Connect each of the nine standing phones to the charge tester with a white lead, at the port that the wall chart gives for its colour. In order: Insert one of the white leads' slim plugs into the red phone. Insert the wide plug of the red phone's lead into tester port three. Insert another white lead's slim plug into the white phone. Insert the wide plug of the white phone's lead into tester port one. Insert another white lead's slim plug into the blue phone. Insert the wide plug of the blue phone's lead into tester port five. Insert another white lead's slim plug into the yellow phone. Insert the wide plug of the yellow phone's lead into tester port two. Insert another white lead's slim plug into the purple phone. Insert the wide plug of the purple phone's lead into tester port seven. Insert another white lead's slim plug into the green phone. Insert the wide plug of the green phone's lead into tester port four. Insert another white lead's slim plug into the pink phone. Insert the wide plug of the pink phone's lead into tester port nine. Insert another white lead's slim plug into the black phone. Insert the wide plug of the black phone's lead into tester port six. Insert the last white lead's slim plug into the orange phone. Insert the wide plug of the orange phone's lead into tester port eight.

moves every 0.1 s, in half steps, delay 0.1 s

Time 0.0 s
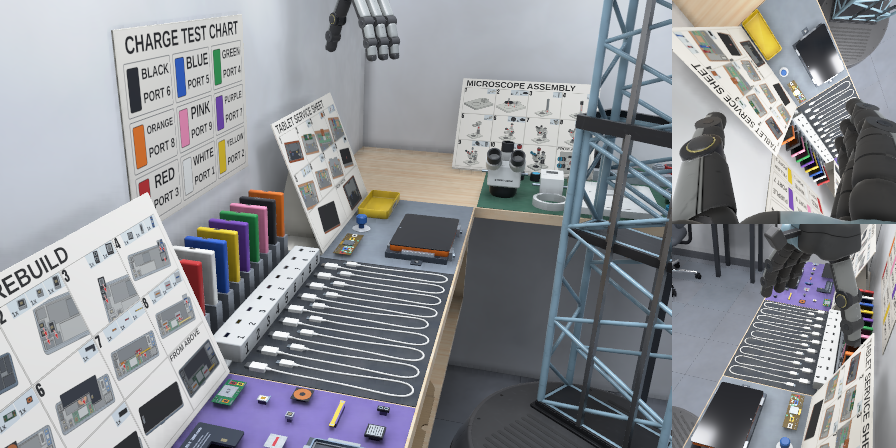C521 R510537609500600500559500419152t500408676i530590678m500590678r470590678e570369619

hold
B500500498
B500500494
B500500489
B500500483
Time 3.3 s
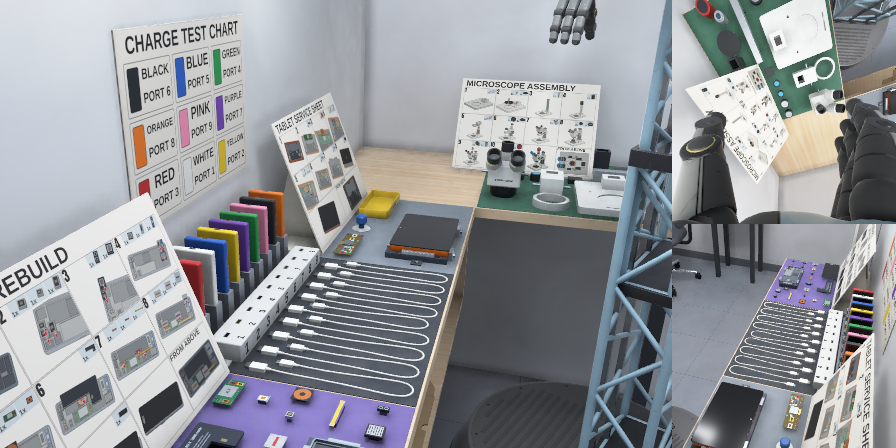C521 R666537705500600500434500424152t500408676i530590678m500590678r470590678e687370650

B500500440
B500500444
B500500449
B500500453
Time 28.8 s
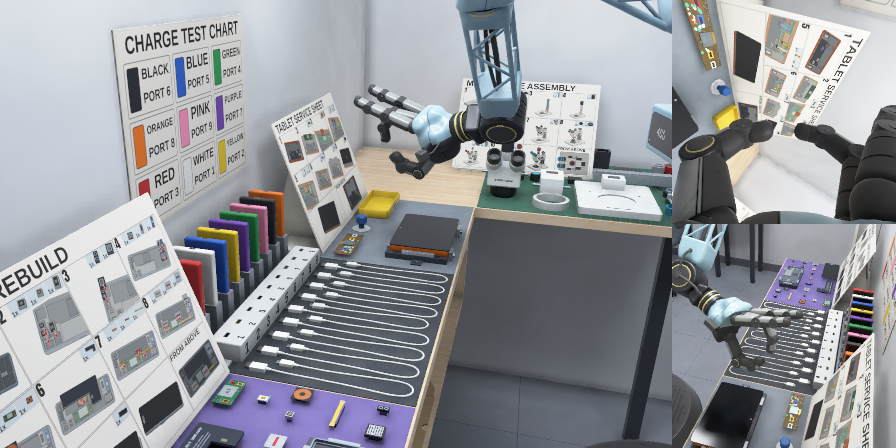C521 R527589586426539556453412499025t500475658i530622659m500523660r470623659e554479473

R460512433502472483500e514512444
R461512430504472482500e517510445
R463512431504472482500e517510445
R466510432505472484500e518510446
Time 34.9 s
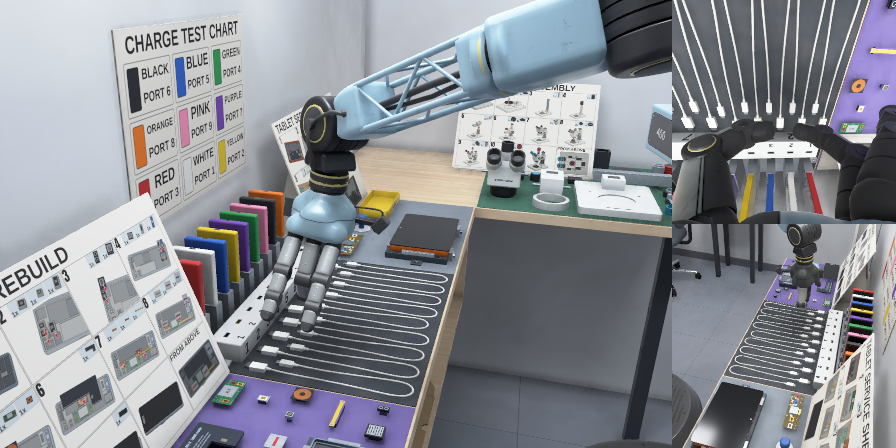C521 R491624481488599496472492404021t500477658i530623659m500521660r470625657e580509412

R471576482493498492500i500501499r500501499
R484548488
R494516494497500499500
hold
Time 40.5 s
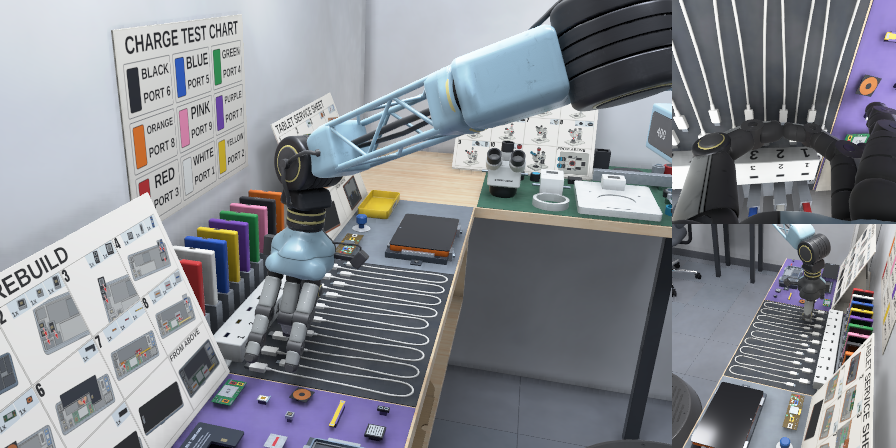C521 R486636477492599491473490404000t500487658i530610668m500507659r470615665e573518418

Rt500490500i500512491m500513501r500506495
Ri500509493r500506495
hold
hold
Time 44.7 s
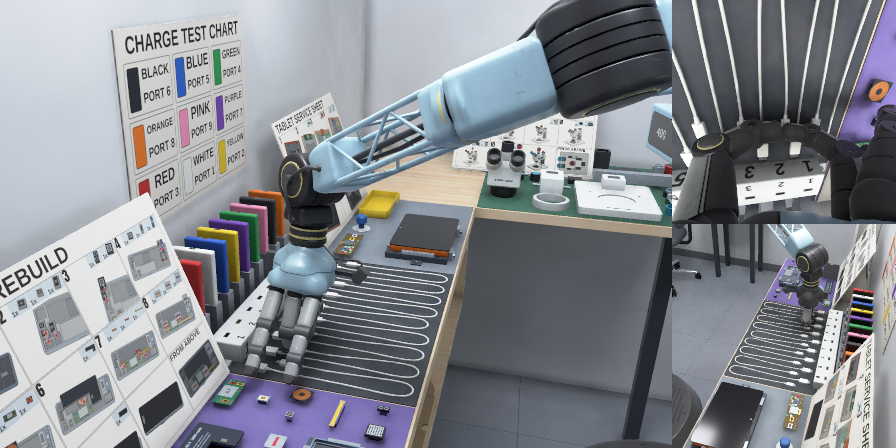C521 R486643476491599486473484405000t500487657i530619662m500506659r470618663e570520420

R499500503i500492506r500492506
Rt500504498i500492506m500494497r500492505
Ri500492505r500492505
R501498497t500503499i500493505m500496498
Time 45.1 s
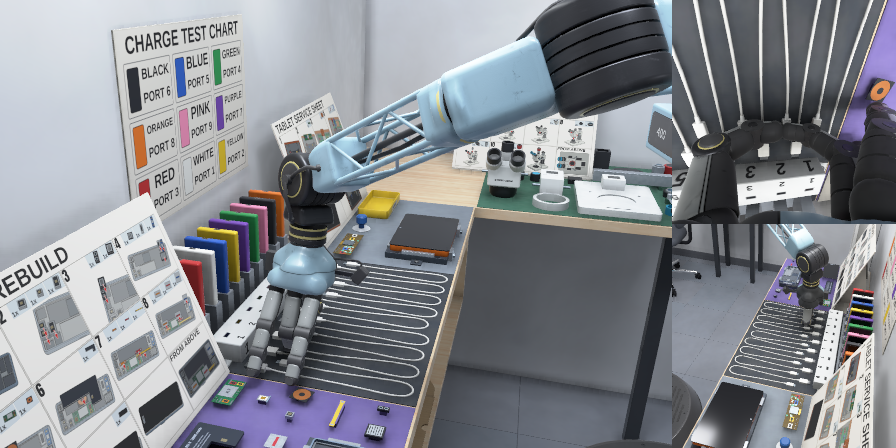C521 R486643477491599486473484405000t500487657i530610669m500506659r470608670e570520421

Rt500501500i500499500m500499500r500497502
Rr500500499
Rt500501499i500506496m500499499r500502498
Rt500501499i500503498r500504497
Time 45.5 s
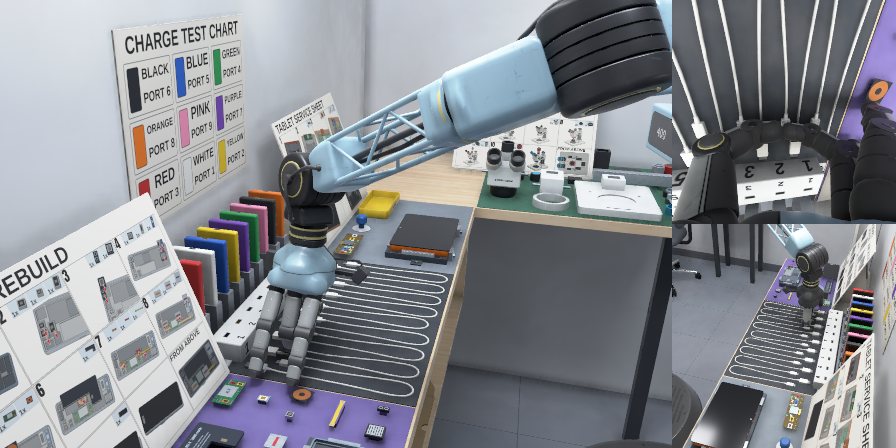C521 R486643476491599486473484405000t500487658i530607670m500507660r470603672e570520420

Rr500505497
R500498500i500502498r500504498
R501494502i500502499r500503498e504502495
R501486502i500500499
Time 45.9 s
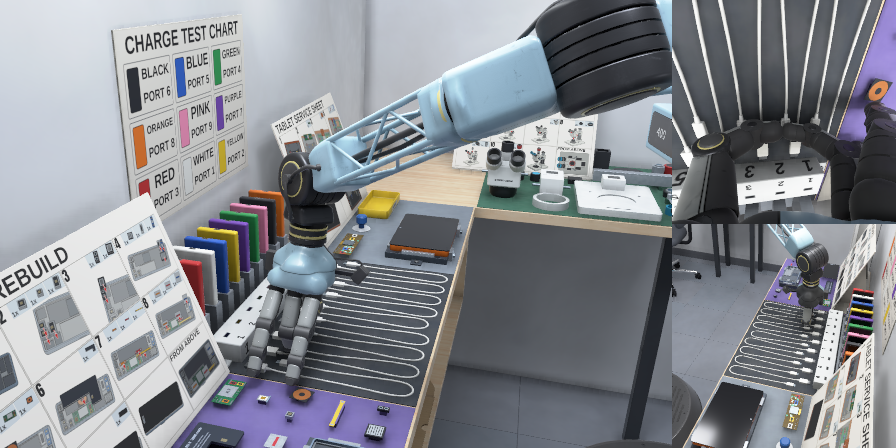C521 R486643476491599486473484405000t500487657i530610668m500507659r470609669e570520420

R500482500i500499500r500501499
R500476500i500502498
R500472500i500501500
R500474500r500501500
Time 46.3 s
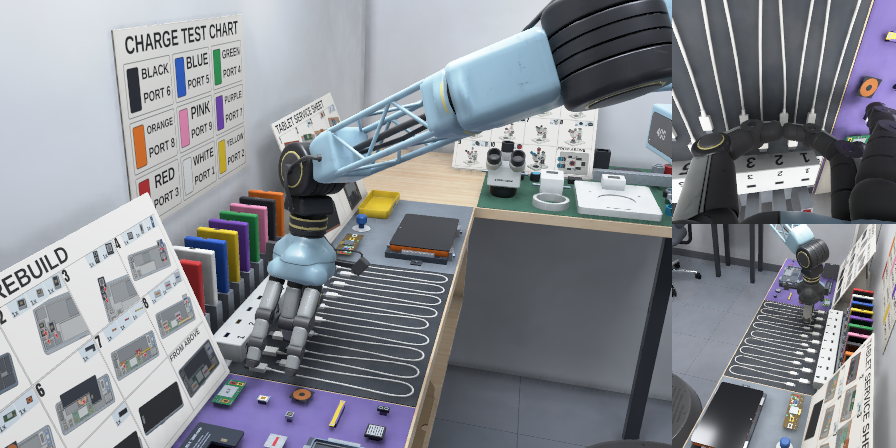C521 R486638476491599486473484405000t500487657i530611667m500507659r470610668e571518420

Ri500498501
Ri500500499
R500500500i500501499
Ri500501500
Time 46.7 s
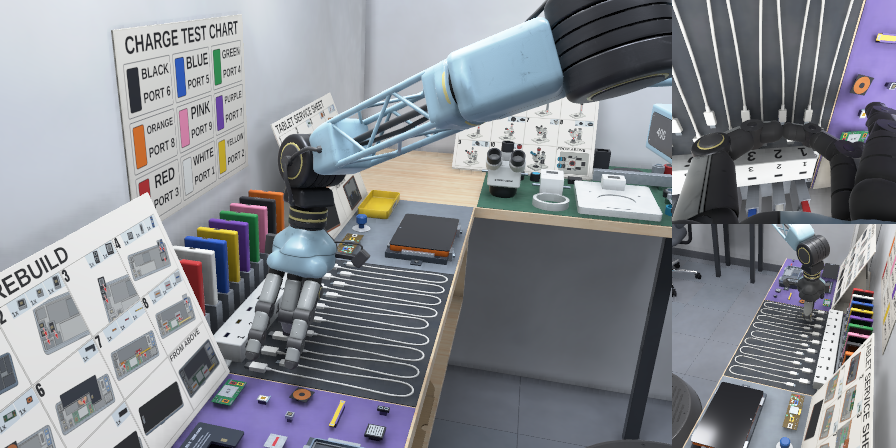C521 R486636476491599486473484405000t500487657i530610668m500507659r470611668e572516420

Ri500499501
Ri500498501
Ri500500499
Ri500500499
R500502500504500500500t500500499i500502499m500500499r500501499
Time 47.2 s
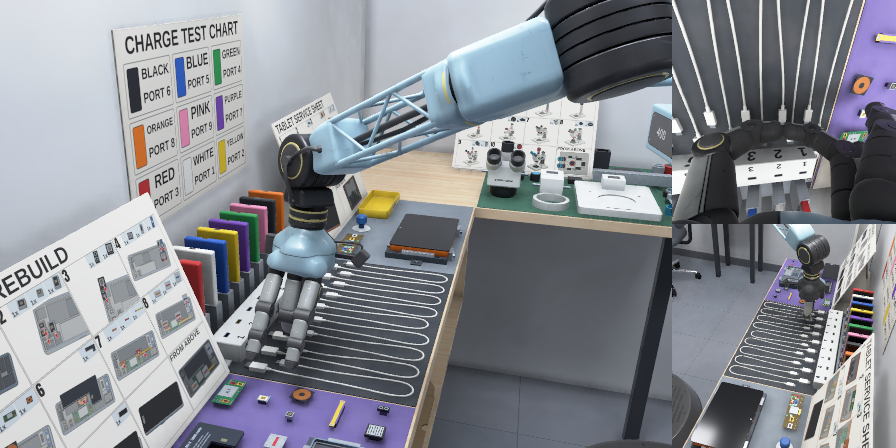C521 R486636476491599486473484405000t500487657i530610668m500507659r470611668e572516420

R499506498514500497500t500495500i500507496m500506500r500506495
R500506496516500496500t500490501i500512491m500513501r500512491
R500504496t500490501i500511491m500514501r500513490
R499502503i500506495m500510501
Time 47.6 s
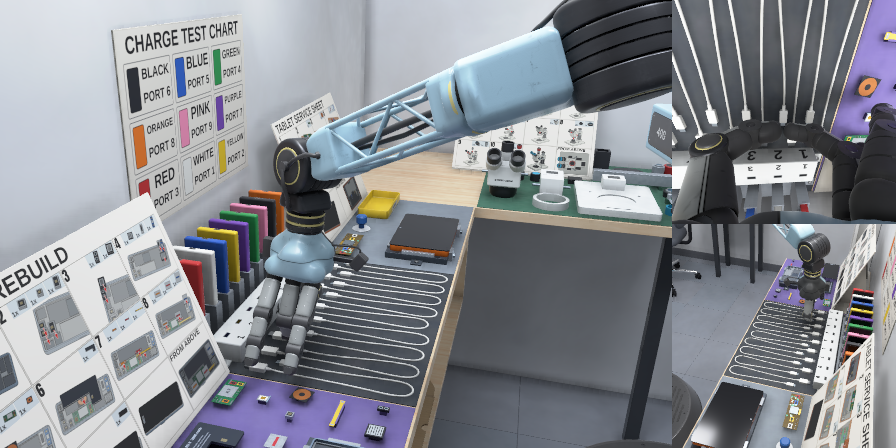C521 R486637476493600494473492404005t500483657i530618663m500512659r470616664e574518417

Ri500503497
R500500500t500499500i500505496m500501500
Ri500505496
Ri500505496
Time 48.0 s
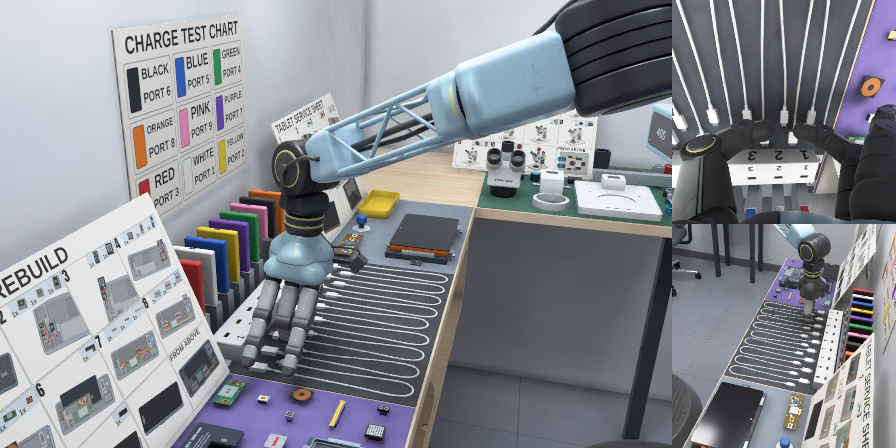C521 R486637476493600494473493404022t500476658i530620661m500521660r470624657e574519417

hold
hold
R501512497
R502524495500498500500i500502498
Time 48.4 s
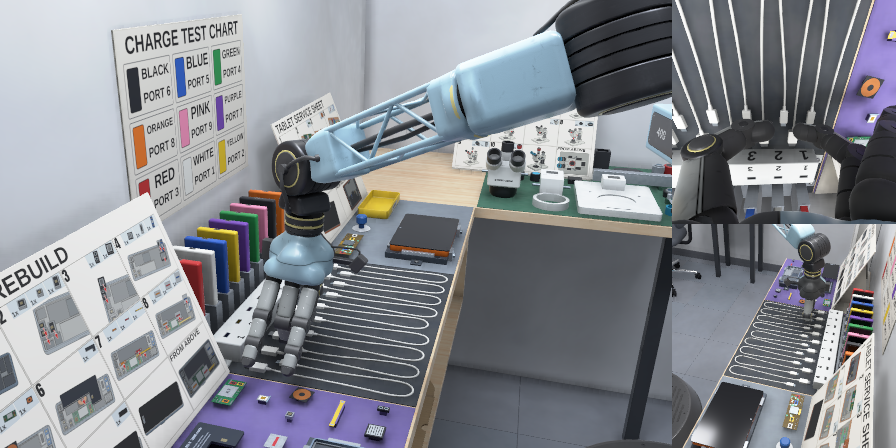C521 R486637476493600494473493404022t500476658i530623658m500521660r470624657e574519417

R500526496i500502498
R499520498
R501514502
R501512502e498514497
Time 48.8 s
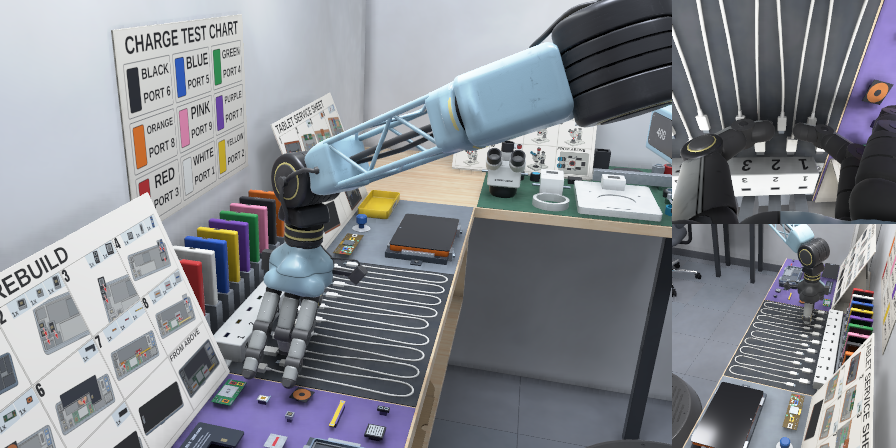C521 R486642475493600494474493404022t500476658i530623659m500521660r470624657e574522417

hold
hold
hold
hold
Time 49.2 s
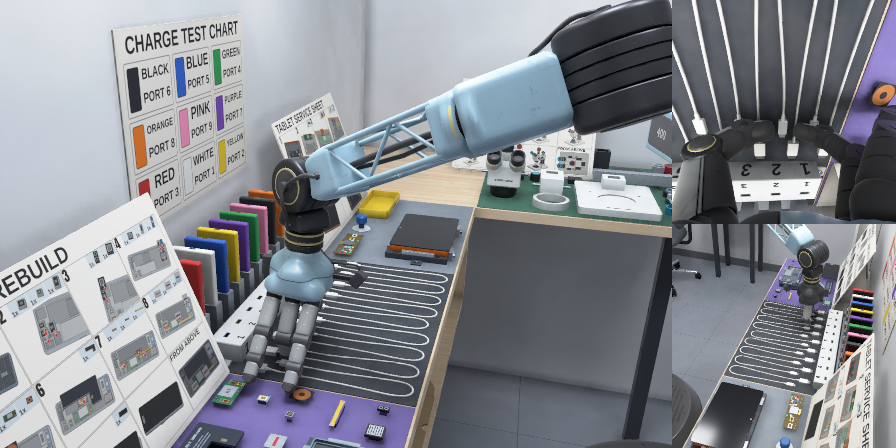C521 R486643475493600494474493404022t500476658i530623659m500521660r470624657e574524417

R500502500
R500504500
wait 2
Rt500504500i500502498m500496500
Rt500505500m500495500
Rm500495500
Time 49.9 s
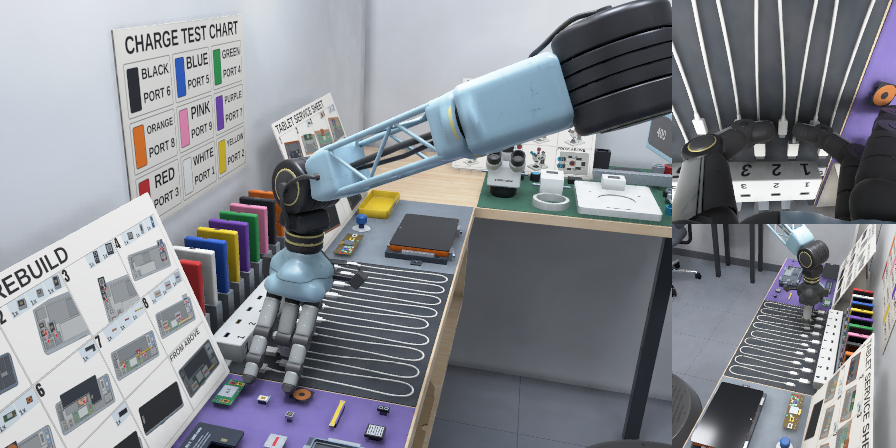C521 R486643475493600495474493404019t500478658i530622659m500520660r470624657e574524417

Rt500504500m500495500
Rt500503500m500495500
Rt500503500m500495500
Rt500504500m500495500
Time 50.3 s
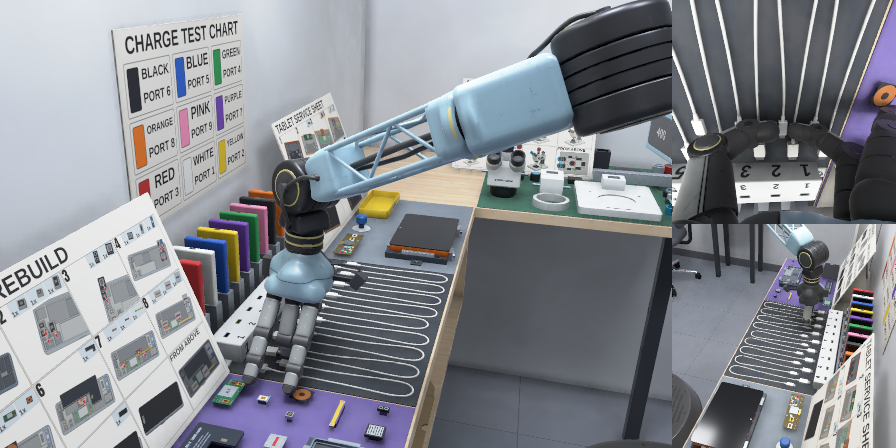C521 R486644475493600495474493404008t500482658i530622660m500514660r470624657e574524417

Rt500504500m500495500
Rt500500499m500498499
Rt500502498i500502498m500495497r500499501
Rt500503498i500499501m500493496r500496503
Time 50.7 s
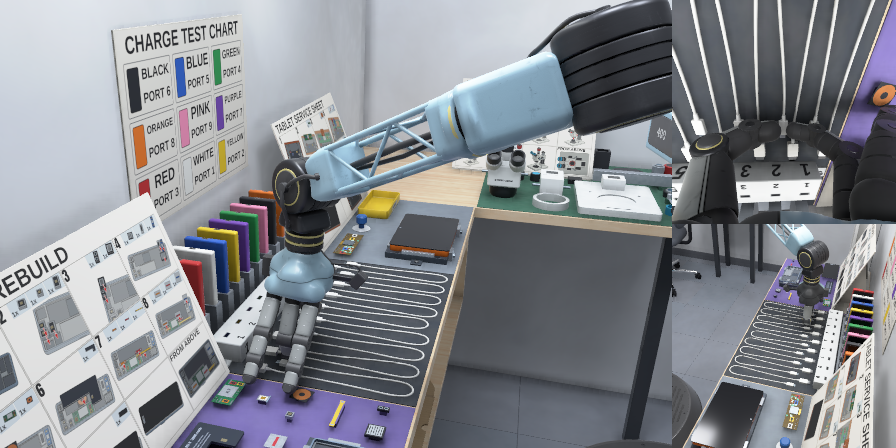C521 R486644475493600494474493404005t500484658i530622660m500512661r470624657e574524417

Ri500497503r500494505
Ri500496503r500494505
Rt500504498i500495504m500493497r500492506
Rt500505498i500494505m500492496r500492506
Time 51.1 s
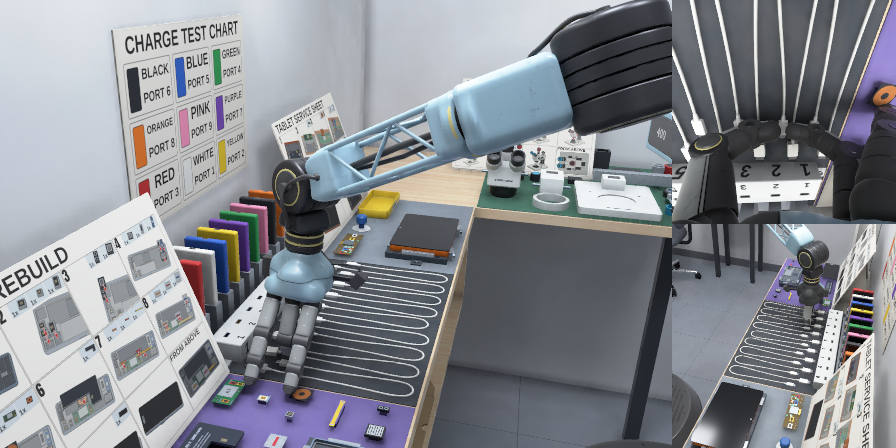C521 R486644475493600494474493404005t500484658i530618663m500512660r470618662e574524417

Ri500492506m500491496r500492506
Rt500505497r500492505
Rr500492505
hold
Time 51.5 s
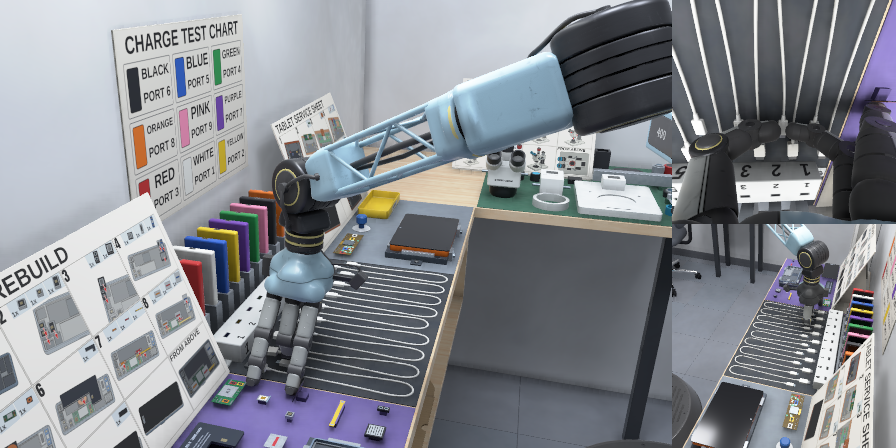C521 R486644475493600494474493404005t500484658i530609670m500512660r470608670e574524417

Rr500493504
hold
Ri500499500r500495503
R501498502
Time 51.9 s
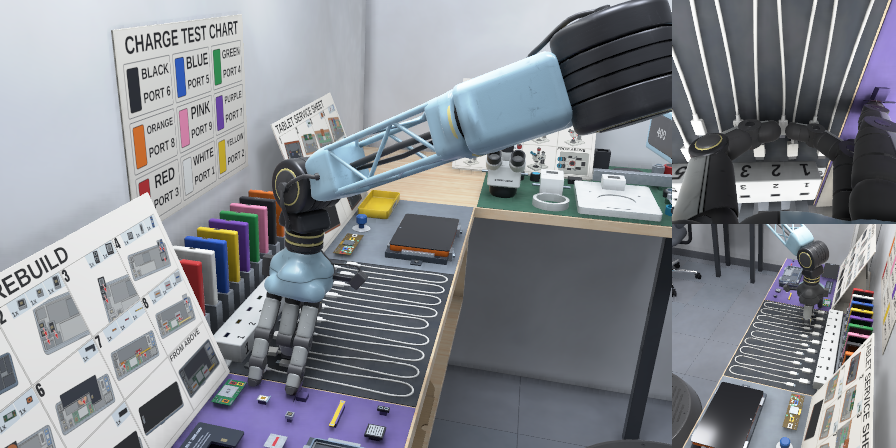C521 R486644475493600494474492404004t500484658i530608670m500512660r470602673e573524417

R501492502
R501486502
R500480500
R500476500
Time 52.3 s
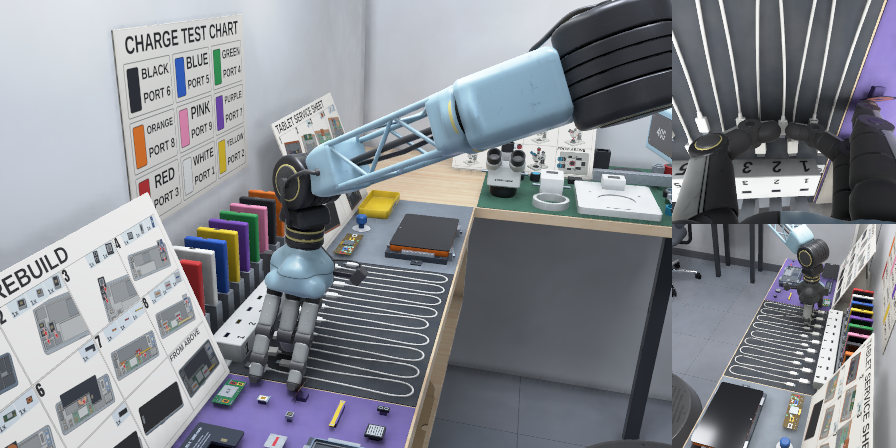C521 R486642475493600494473492404004t500484658i530602674m500511661r470599675e574522417

R500470500
R500474500
R499486498
hold
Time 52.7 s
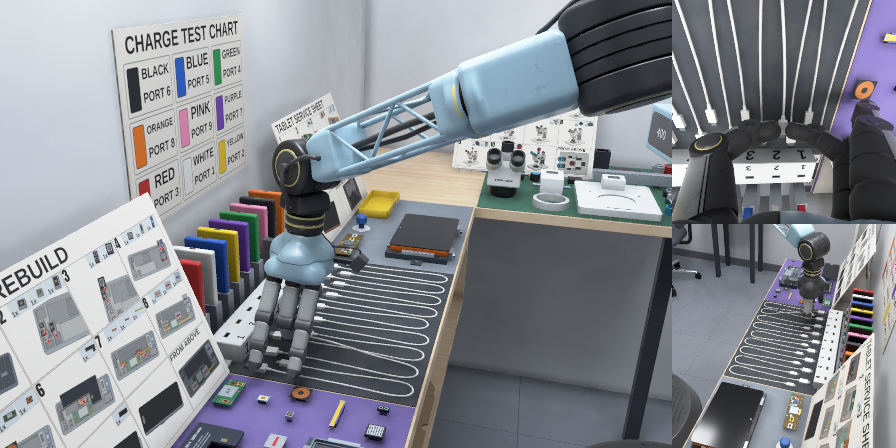C521 R486636475493600494474493404004t500484658i530602674m500512661r470599675e574519416

hold
hold
hold
R496488514500508512500
R491476528497514523500
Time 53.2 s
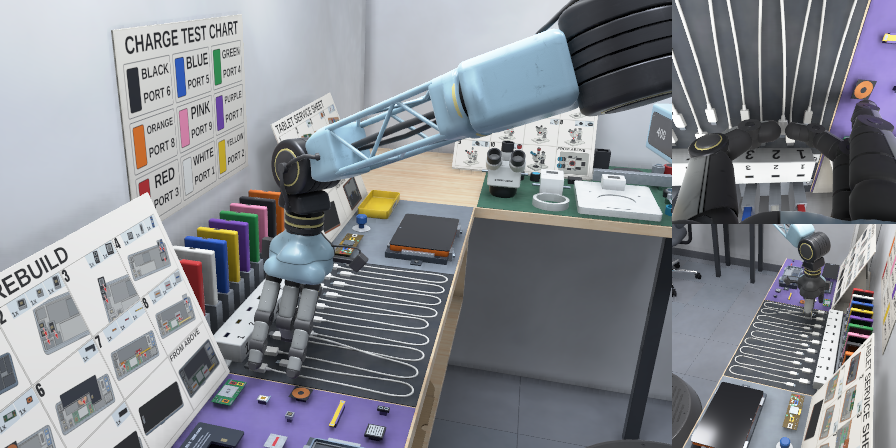C521 R486636475492600494473492404004t500484658i530602674m500512661r470599675e574519416

R485476543497516527500e505480497
R478486551498514524500e498492504
R475492553498512522500e490504510
R476494555498512522500e486504515
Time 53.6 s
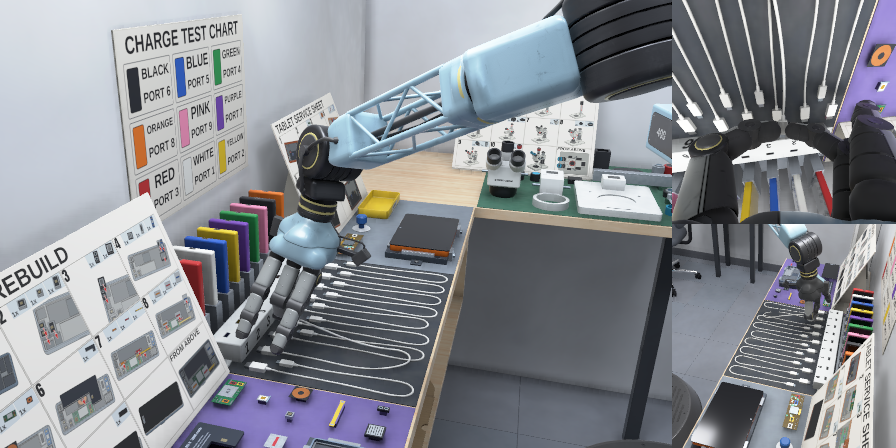C521 R481632485474596494464485408004t500484658i530602674m500511661r470599675e575515416

R476500555498512522500e486506515
R477504552498514522500e486510515
R478510542498514524500e492520507
R480512534497514527500e497532499
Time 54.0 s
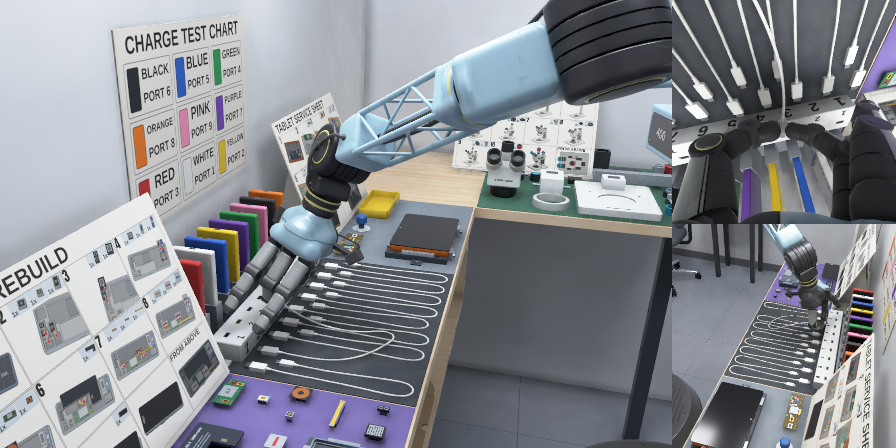C521 R476632496459591496459477412004t500484658i530602674m500511661r470599675e571516420

R488510520499510519500e503524494
R499504510
R509506500
R516508496
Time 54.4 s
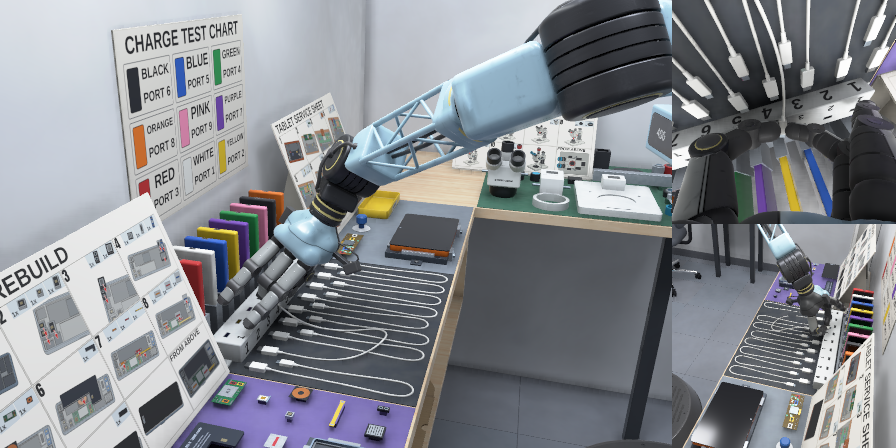C521 R474633500449586498456472415004t500484658i530602674m500511661r470599675e571520420

R518512495
R513510495
R507506496
hold
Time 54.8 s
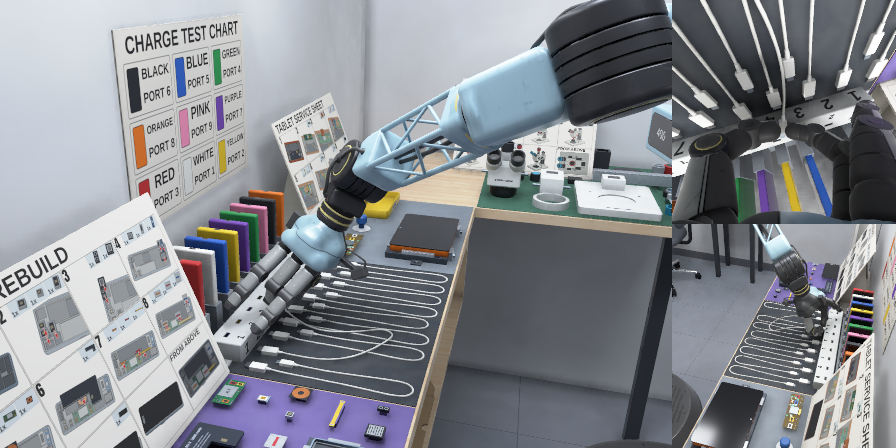C521 R477636499449586498456472414004t500484658i530602674m500511661r470599675e572521418

hold
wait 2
R500502500
R500504500
hold
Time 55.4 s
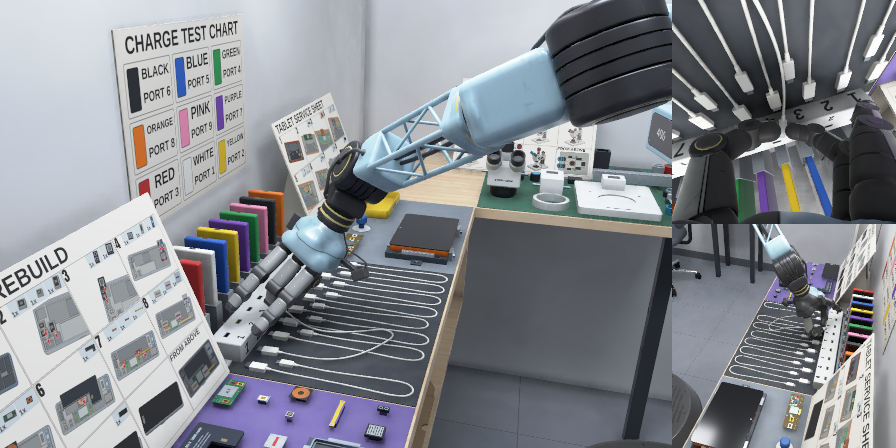C521 R477636499449586498456472414004t500484658i530602674m500512661r470599675e572522418

hold
hold
hold
Rt500502499i500503498m500496498
Rt500499500i500501500m500499500
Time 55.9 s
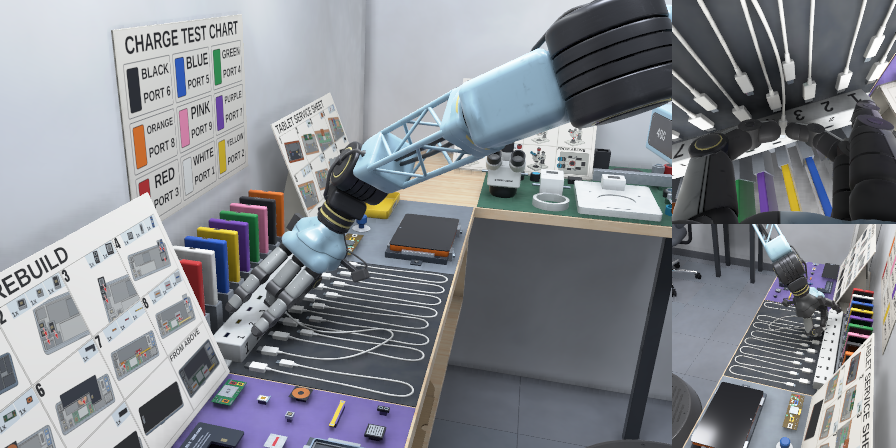C521 R477636499449586498456472414004t500484658i530602674m500512661r470599675e572522418

Rm500501500
hold
Rt500498500m500502500
Rt500498500i500503498m500503500r500503498
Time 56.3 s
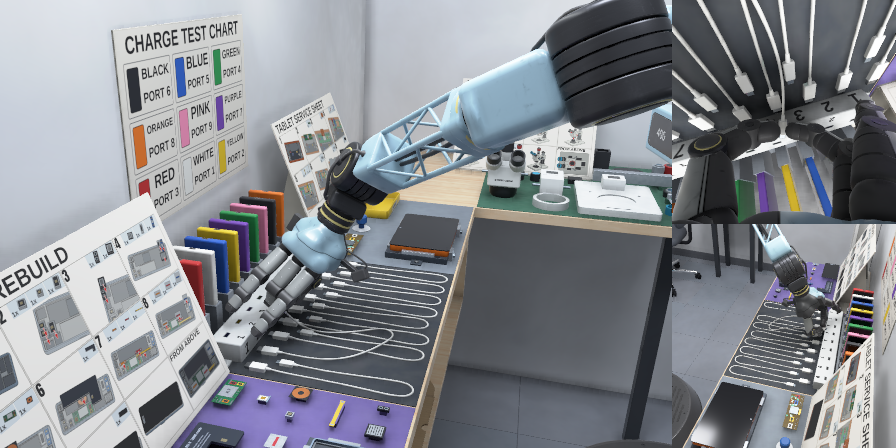C521 R477636499449586498456472414005t500483658i530602674m500512661r470599675e572522418

Rt500495500i500512492m500507500r500513492
Rt500492500i500516489m500509499r500515491
Rt500494500i500515489r500516490
Ri500512490r500512491
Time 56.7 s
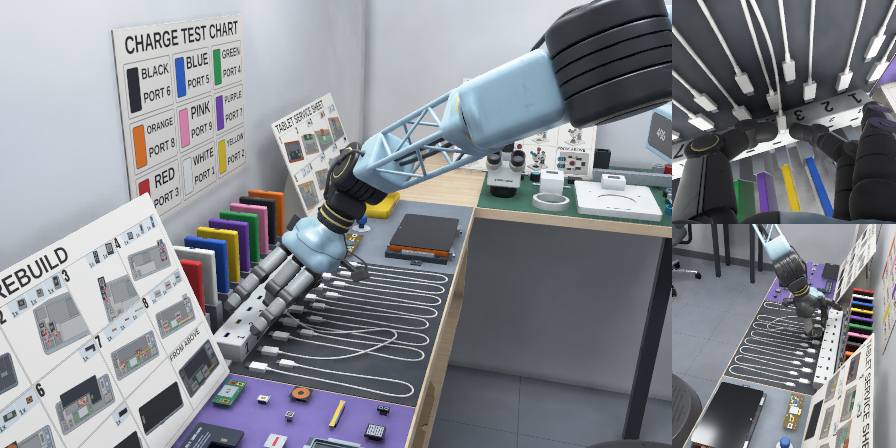C521 R477636499449586498456472414015t500479658i530611668m500518661r470609669e572522418

Rt500499500i500506495r500509492
R500500500r500508493
Ri500505496r500505496
Ri500504496r500505496
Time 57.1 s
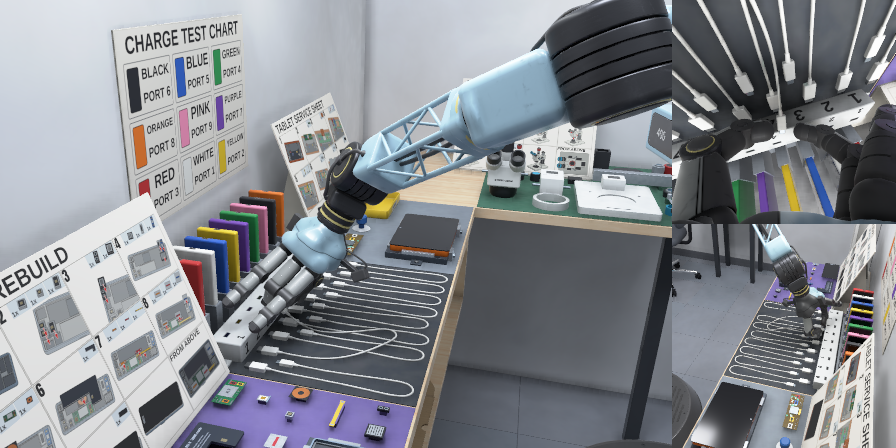C521 R477636499449586498456472414023t500476658i530620661m500522660r470619662e572522418

R503494501r500504497
R509486500i500503497
R516474500i500503497
R521464500e514476488
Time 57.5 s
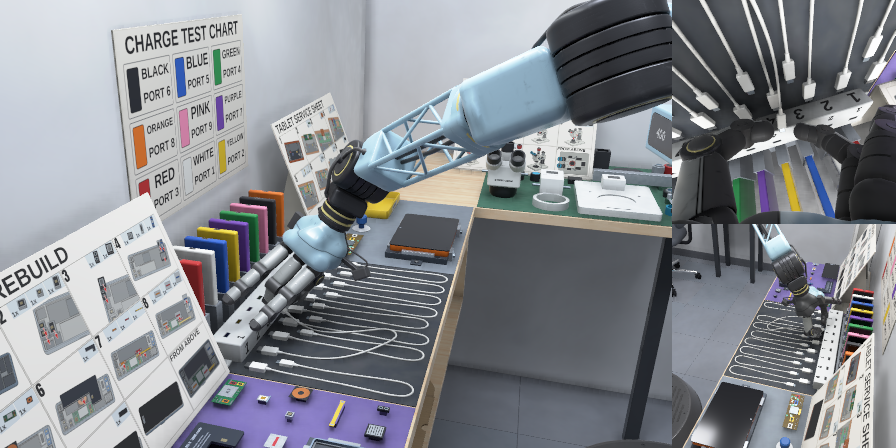C521 R478635499449586498456472414023t500476658i530621661m500522660r470624658e573521418

R517468502e512482489
Ri500503497e506490494
hold
hold
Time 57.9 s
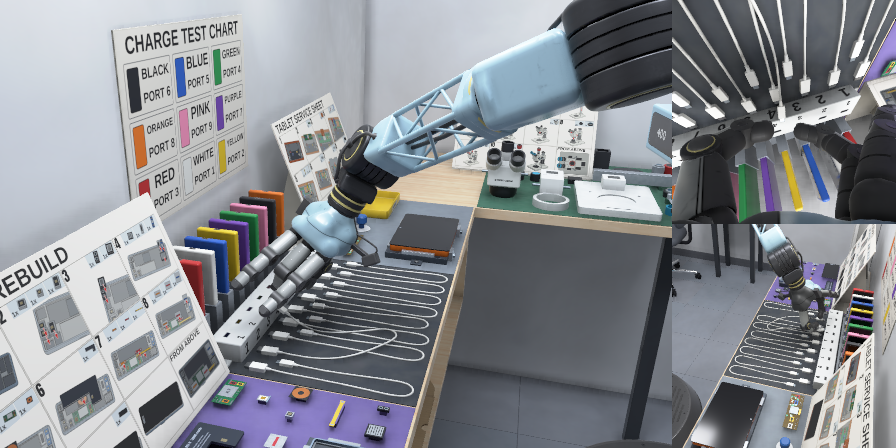C521 R481629499449586498456472414023t500476658i530620661m500522660r470625657e575517416

R500498500i500503497
hold
Ri500503497m500501501
Rt500491509i500503497m500509508
Rt500471519i500503497m500531519
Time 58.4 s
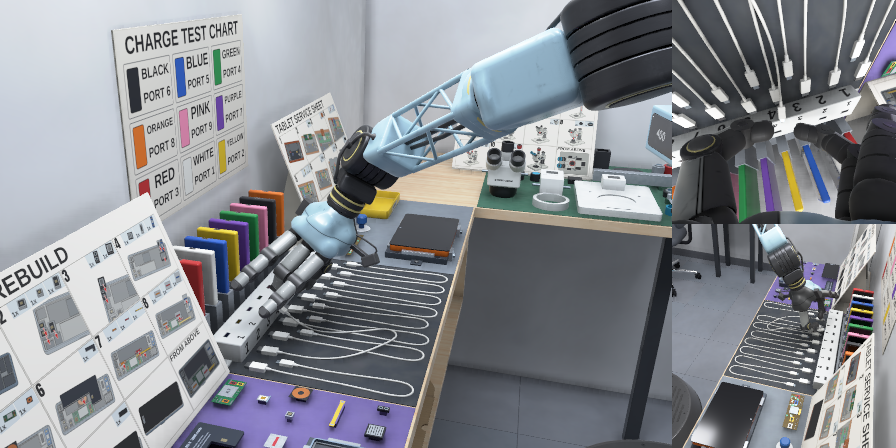C521 R481629499449586498456472414023t500476658i530618663m500522660r470625657e575517416

Rt500446520i500507494m500550519
Rt500442510i500508493m500557509
Rt500460501m500539500
Rt500480497m500521497
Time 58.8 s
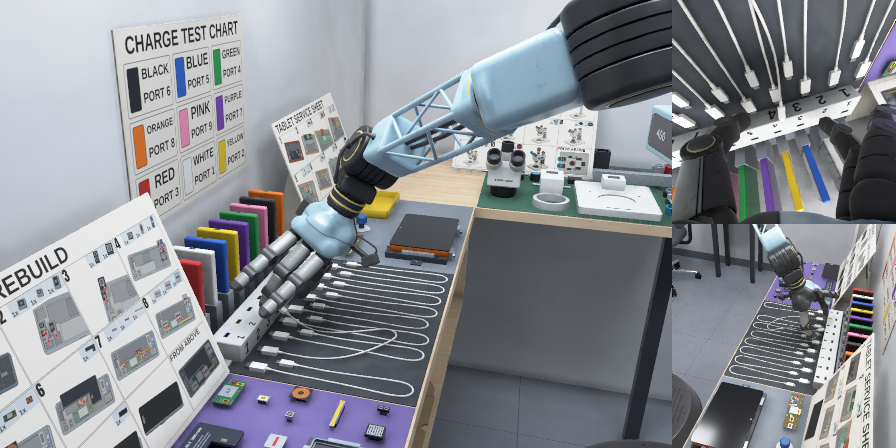C521 R481629499449586498456472414115t500431680i530619662m500570681r470625657e575517416

Rt500489497i500505496
Rt500494498
Rt500499499m500498500
R501500502498500501500t500505500m500494500
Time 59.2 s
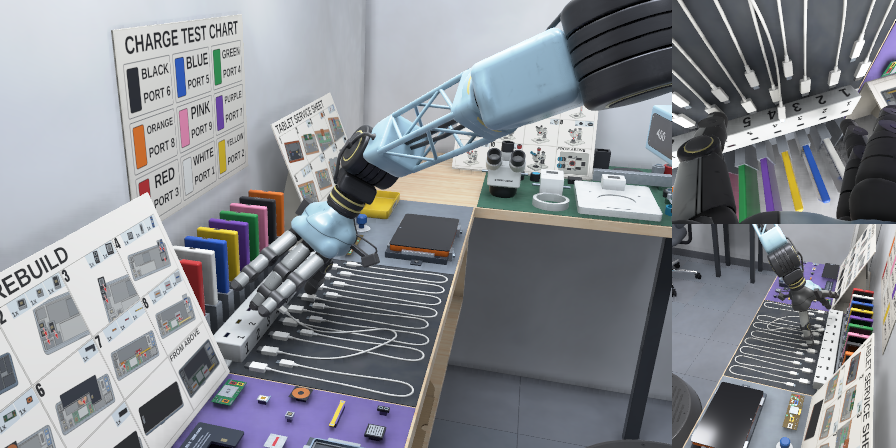C521 R481629499449586498456472414152t500409676i530623658m500591678r470625657e575517416

Rt500508500m500491500
R503498501499498503500t500510499m500490499
R503498501499498503500t500510499m500490499
Rt500509499m500490499
